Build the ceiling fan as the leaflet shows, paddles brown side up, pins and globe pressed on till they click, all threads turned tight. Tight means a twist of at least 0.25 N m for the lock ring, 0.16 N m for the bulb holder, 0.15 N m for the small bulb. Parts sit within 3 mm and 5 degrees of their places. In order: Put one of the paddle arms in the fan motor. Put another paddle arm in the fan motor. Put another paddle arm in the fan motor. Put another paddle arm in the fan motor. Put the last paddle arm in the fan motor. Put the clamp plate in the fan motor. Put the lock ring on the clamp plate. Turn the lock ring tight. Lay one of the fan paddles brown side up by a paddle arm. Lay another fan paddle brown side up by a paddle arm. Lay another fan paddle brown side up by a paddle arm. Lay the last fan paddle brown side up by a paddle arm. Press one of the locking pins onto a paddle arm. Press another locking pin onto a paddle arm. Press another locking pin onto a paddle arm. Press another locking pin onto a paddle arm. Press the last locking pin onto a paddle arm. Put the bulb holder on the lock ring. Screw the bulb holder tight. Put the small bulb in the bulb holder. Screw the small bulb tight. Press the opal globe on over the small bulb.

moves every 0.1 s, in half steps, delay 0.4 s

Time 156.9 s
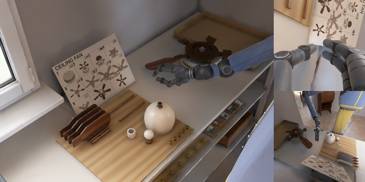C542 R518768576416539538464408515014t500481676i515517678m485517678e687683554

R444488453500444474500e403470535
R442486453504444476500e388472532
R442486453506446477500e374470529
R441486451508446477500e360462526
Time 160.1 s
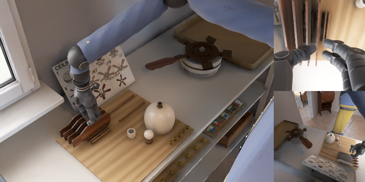C542 R435765501501600499573499431014t500481676i515517678m485517678e529624518

R500536498
R502528496
R502518496
R502512498
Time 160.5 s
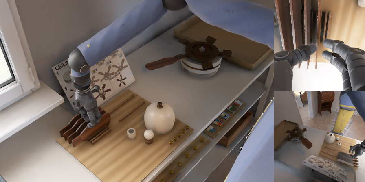C542 R435769501501600499573499431014t500481676i515517678m485517678e528626517

R502510498e500530504
R500506498e498522502
Re498512498
hold
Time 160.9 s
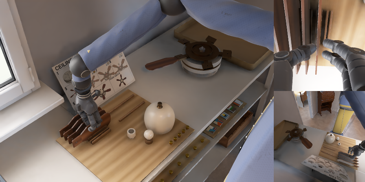C542 R435775501501600499573499431014t500481676i515517678m485517678e527631516

Rt500503500i500496500m500497500
Rt500504500i500495500m500496500
Ri500495500
Rt500504500i500495500m500496500
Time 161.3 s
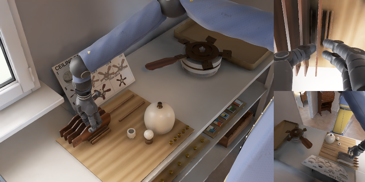C542 R435777501501600499573499431014t500481676i515517678m485517678e528633517

Rt500504500i500495500m500496500
R500496496500500500500t500504500i500495500m500496500
Rt500499500i500500499m500496500
Rt500507497i500493497m500495498
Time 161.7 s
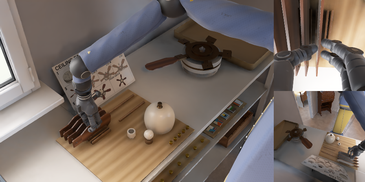C542 R435777501501600499573499431006t500485676i515513678m485514678e528633517

Rt500523488i500482491m500484492
R502498498t500536478i500471485m500474486
Rt500538475i500469483m500471484
hold
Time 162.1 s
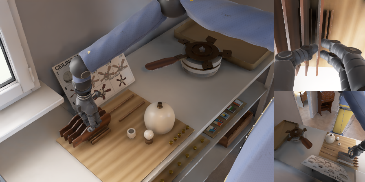C542 R435777500501600499573499431002t500486677i515511679m485511678e528633517

Ri500469483m500471484
hold
hold
R500476496
R500450498
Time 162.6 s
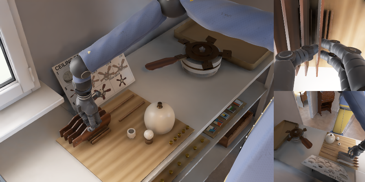C542 R435777501501600499573499431000t500489675i515509678m485509677e528633517

R504420500500502500500
R510398499498502498500
R518380504496506496500
R531378511493512495500
R550384520489522491500e547436534
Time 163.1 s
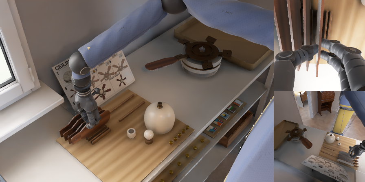C542 R435770501500600499573499431000t500489675i515509678m485509677e529630518

R569400528485528487500
R588420536481536486500
R602442543477542486500
R612468546473544484500
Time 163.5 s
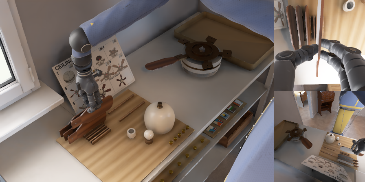C542 R440745503502600496567495426000t500489675i515509678m485509677e536615524

R612486546473544486500e611524581
R608502545473544488500e617532576
R606510543473544488500e625546573
R602516539473542492500e630558567
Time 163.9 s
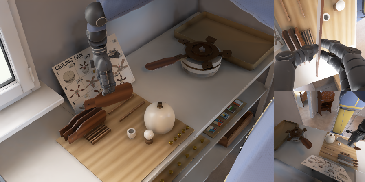C542 R460729511507598480543479412000t500489675i515509678m485509677e555607539

R598514538476538496500
R594516538476536498500
R589514534476534500500
R587514533478534502500
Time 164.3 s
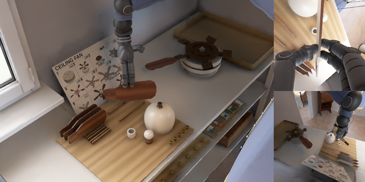C542 R483730521504591459511459410000t500489675i515509678m485509677e582613556

R585514533478534504500e644554517
R585514531478534506500e650552511
R585512531479534508500e652552499
R587514533481534508500e652550489
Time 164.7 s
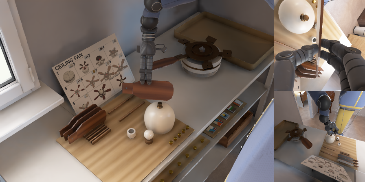C542 R503734529491583445488444418000t500489675i515509678m485509677e614626568

R587512533481534510500e651544481
R585512531481534512500
R589514530481534512500
R591516530481536514500
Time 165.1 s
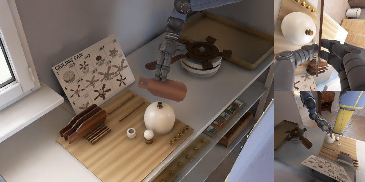C542 R522737536472573437471431434000t500489675i515509678m485509677e647637570

R591514530483536516500
R599516533483538518500
R601516535484540521500
R608520537484544523500
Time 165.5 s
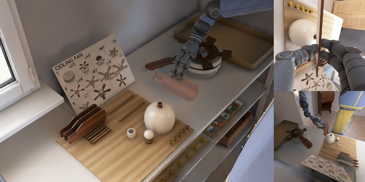C542 R538740543453562438462422450000t500489675i515509678m485509677e681645564

R612522538486546525500m500470483
R610520537488544525500
R605522535490542525500
R595526532492540525500
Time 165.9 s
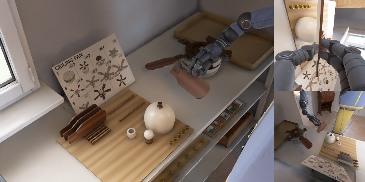C542 R562744552426545450463411474000t500489675i515509678m485509677e711649550

R585542527494538525500
R574560524496534520500
R554574515497524516500
R533582507499514510500e445562541
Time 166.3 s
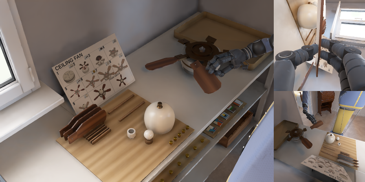C542 R585748562407527474474404493000t500489675i515509678m485509677e731644535

R512572499501508506500e445558539
R500548498
R495524494
R497506494
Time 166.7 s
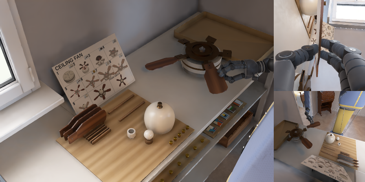C542 R598759567402516492484401499000t500489675i515509678m485509677e730648536

hold
hold
hold
hold
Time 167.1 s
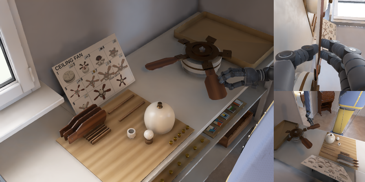C542 R600770568401513496487401500000t500489675i515509678m485509677e723656541

R498496498
R498496498
hold
hold
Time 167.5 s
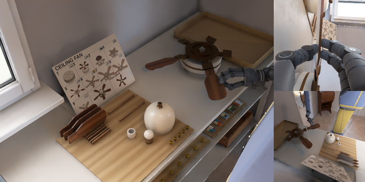C542 R600771568401513496487401500000t500489675i515509678m485509677e723656541

R500500500500500502500
R502504502498500504500
hold
R500498496500500502500
R500496496
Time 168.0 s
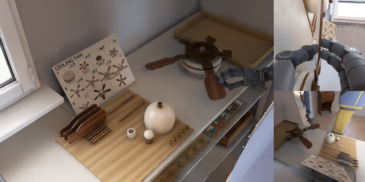C542 R600771568401513496487401500000t500489675i515509678m485509677e723656541

hold
hold
hold
hold
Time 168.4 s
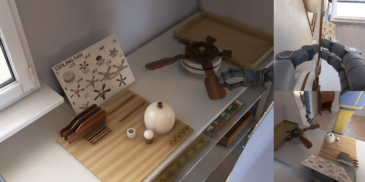C542 R600772568401511496489401500000t500489675i515509678m485509677e721658542

R500496496
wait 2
R500496504
R499496510
R497496514
R497496516
R500496518
R500496522
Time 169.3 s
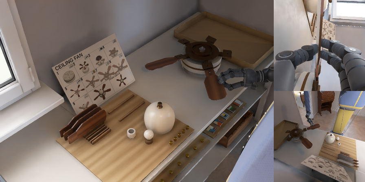C542 R600772569401511496489401500000t500489675i515509678m485509677e721658542

R498496526
R498496528
R498496526
R500496520
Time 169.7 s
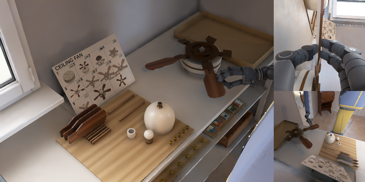C542 R600772573401511495489401500000t500489675i515509678m485509677e720659543

R499496514
R499496510t500536477m500469482
hold
hold
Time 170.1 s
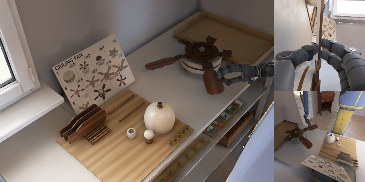C542 R600772579401511495489401500000t500489675i515509678m485509677e718660544

Rt500528484i500477488m500476487
Rt500510496i500492497m500492497
Rt500499500i500501500m500501500
Rt500498500i500502500m500502500
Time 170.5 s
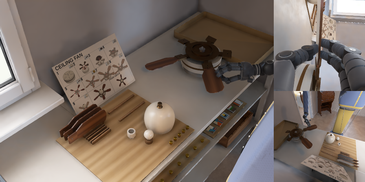C542 R600772582401511495489401500000t500489675i515509678m485509677e717661544

Rt500497500i500503500m500503500
Rt500497500i500504500m500503500
Rt500495500i500506500m500505500
Rt500495500
Rt500498500
hold
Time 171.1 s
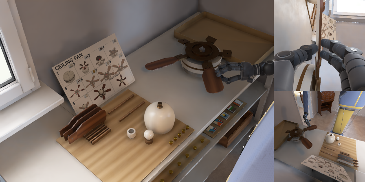C542 R600772582401511496489401500004t500485676i515511678m485512678e717661544

R504496498
R522494498
R538490503500498498500
R540478521499490488500
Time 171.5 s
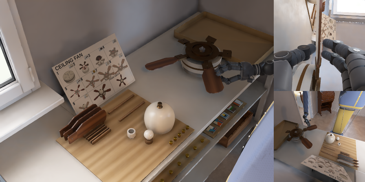C542 R599772582401511496489401500014t500480676i515517678m485517678e717661544

R530468540498482476500
R514470543497480470500
R497476534497480470500
R489478531500482472500
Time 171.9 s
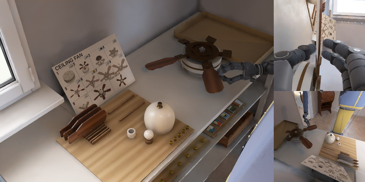C542 R604771583401511495489401500014t500481676i515517678m485517678e719659543

R490480529500482472500
R494482525502482472500
R496486520502480472500
R495486516502480472500
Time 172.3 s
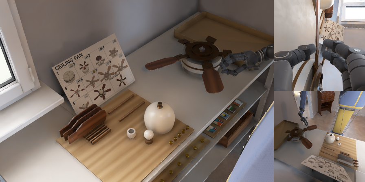C542 R608767590405527483473404500014t500481676i515517678m485517678e725650540

R497488514503480470500
R499490510507478467500
R501490506507476467500
R504492500509472461500
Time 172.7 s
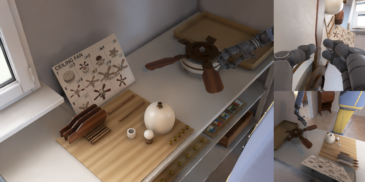C542 R606764597417546470453412494014t500481676i515517678m485517678e724647541

R509496493512468455500
R515502485516466454500
R522508476520466454500
R532514473522466454500
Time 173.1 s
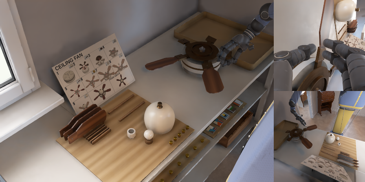C542 R607763599431562462439423484014t500481676i515517678m485517678e716645547

R540520472524466456500e448480529
R536520477521472464500
R529516485516478475500
R517512490509486485500
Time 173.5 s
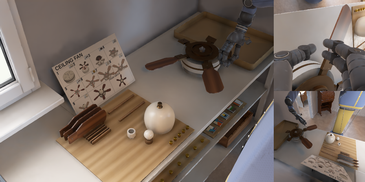C542 R611764597467585458424450459014t500481676i515517678m485517678e704642554

hold
R502498496
hold
hold
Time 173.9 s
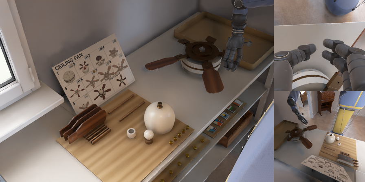C542 R619768593495594467424475440014t500481676i515517678m485517678e698638557

R500490496e492496503
R500478496e492482503
R500462498e492468503
R500448498e494460503
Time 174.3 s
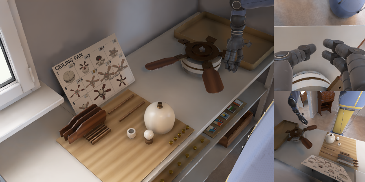C542 R621769593501595469426480436014t500481676i515517678m485517678e697638558

R500442496e496456502
R500450496e494458503
R500466498e492470505
R500476498e492482505
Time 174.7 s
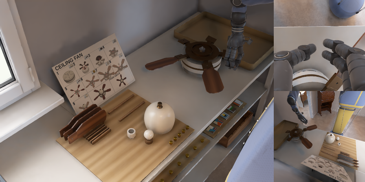C542 R621763593501595469426480436014t500481676i515517678m485517678e697634558

R500476498e492478505
R500480496e490480505
Re490488505
R502496496
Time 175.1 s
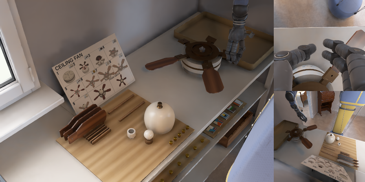C542 R621755593501595469426480436014t500481676i515517678m485517678e697625558

hold
hold
hold
R500496496 B500499502
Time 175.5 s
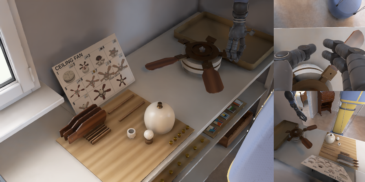C542 R621752593501595469426480436014t500481676i515517678m485517678e696621558

B499497507
B498494513
B497490520
B496486526
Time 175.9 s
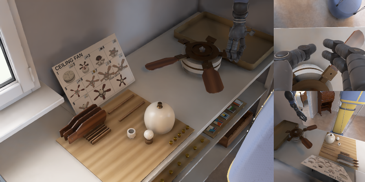C542 R621752593501595469426480436014t500481676i515517678m485517678e696621558

B495483533
B494480539
B494477545
B494474551
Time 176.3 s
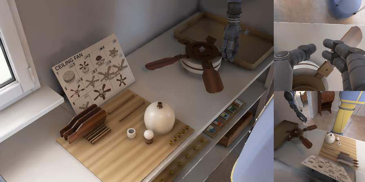C542 R614752594502595469428480433014t500481676i515517678m485517678e692621562

B493471556
B492469561
B491467565
B491465568
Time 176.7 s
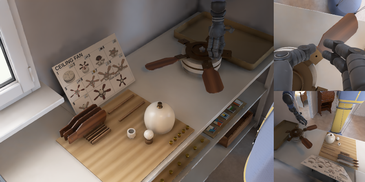C542 R597752598505595470436480425014t500481676i515517678m485517678e677621575

B491462573
B491461575
B491460579
B491459579
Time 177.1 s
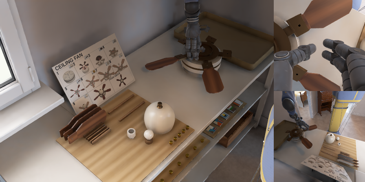C542 R564752600512595471453480414014t500481676i515517678m485517678e651621592

B490457582
B490458582
B490458583
B490458581
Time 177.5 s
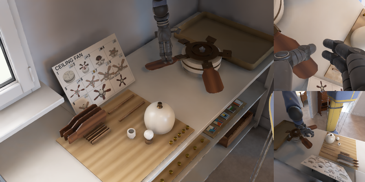C542 R527752593518595475475480405014t500481676i515517678m485517678e614621606

B490458582
B491459580
B491459578
B491461575
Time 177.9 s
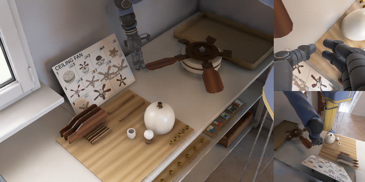C542 R495752579523595479496480402014t500481676i515517678m485517678e572621611

B491463572
B491465569
B492467565
B492469560
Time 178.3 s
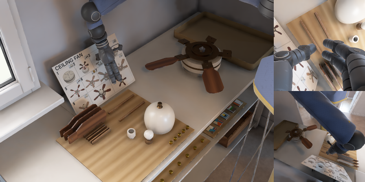C542 R461752553528595487523480405014t500481676i515517678m485517678e531621605

B493471556
B494475551
B494477545
B494480539
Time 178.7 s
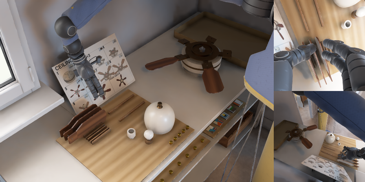C542 R440752527530595493542480412014t500481676i515517678m485517678e498621593

B495483533
B496487526
B497490520
B498493514
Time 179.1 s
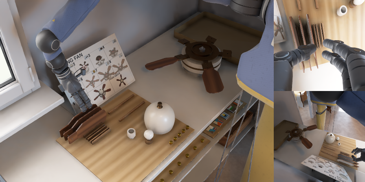C542 R429752506531595497555480419014t500481676i515517678m485517678e475621579

B499496507
hold
hold
R504496502
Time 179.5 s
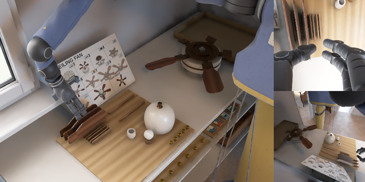C542 R425752495531595499561480423014t500481676i515517678m485517678e464621570

R507492511504496504500
R510488525509494507500
R514490543515490513500
R519496555520486516500
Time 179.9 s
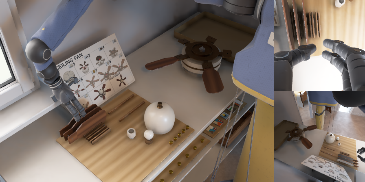C542 R424752494531595500561480424014t500481676i515517678m485517678e462621569

R518502545515488515500
R513506529509492509500
hold
R504500502
